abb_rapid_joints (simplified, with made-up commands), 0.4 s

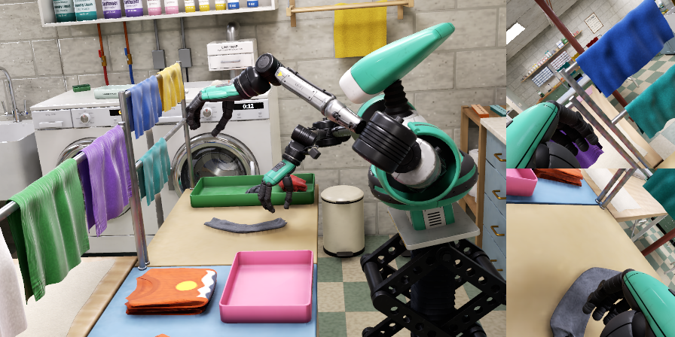R joints 71 58 -62 142 53 -81 55, 401 -91 56, -1 0 -100, 92 40 0, 31, tips 15 23 124, 21 70 125, 4 70 125, -13 70 122, -28 72 109. L joints 149 59 -103 108 84 -60 42, 556 175 370, 41 -10 -91, -88 22 -42, 32, tips 15 -23 124, 21 -70 125, 4 -71 126, -12 -71 122, -27 -74 109. Torso joints 200. Base. Camera 369 1550 675, 6 -96 -29, -100 -4 -8
T_ROB_R: MoveAbsJ [71.4,58.2,-62.2,141.8,52.9,-81.5,54.6], v10, fine, tool0;
T_ROB_R: g_MoveTo 31.5;
T_ROB_R: Set_thumb [14.9,23.4,124.4];
T_ROB_R: Set_index [21.0,69.6,125.2];
T_ROB_R: Set_middle [3.9,70.1,125.3];
T_ROB_R: Set_ring [-12.6,69.9,121.7];
T_ROB_R: Set_little [-27.7,72.2,109.0];
T_ROB_L: MoveAbsJ [149.1,59.1,-103.4,108.3,84.4,-60.0,41.9], v10, fine, tool0;
T_ROB_L: g_MoveTo 32.4;
T_ROB_L: Set_thumb [14.6,-23.3,124.3];
T_ROB_L: Set_index [20.9,-70.5,125.5];
T_ROB_L: Set_middle [3.9,-70.9,125.6];
T_ROB_L: Set_ring [-12.3,-71.4,121.8];
T_ROB_L: Set_little [-27.3,-73.6,109.3];
Set_torso [199.6];
Set_base [0.0,0.0,0.0];

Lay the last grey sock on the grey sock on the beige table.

T_ROB_R: MoveAbsJ [73.9,66.3,-57.9,139.4,66.2,-73.9,40.1], v150, fine, tool0;
T_ROB_R: g_MoveTo 31.9;
T_ROB_R: Set_thumb [14.9,22.9,124.4];
T_ROB_R: Set_index [21.0,69.5,125.2];
T_ROB_R: Set_middle [3.8,70.1,125.5];
T_ROB_R: Set_ring [-12.4,70.4,122.0];
T_ROB_R: Set_little [-27.6,72.2,109.0];
T_ROB_L: MoveAbsJ [148.9,59.1,-103.6,108.4,84.2,-59.8,42.1], v10, fine, tool0;
T_ROB_L: g_MoveTo 32.7;
T_ROB_L: Set_thumb [14.7,-23.0,124.3];
T_ROB_L: Set_index [20.9,-70.4,125.5];
T_ROB_L: Set_middle [3.8,-70.3,125.0];
T_ROB_L: Set_little [-27.2,-73.7,109.3];
Set_torso [201.1];
Set_base [0.0,-0.1,0.0];
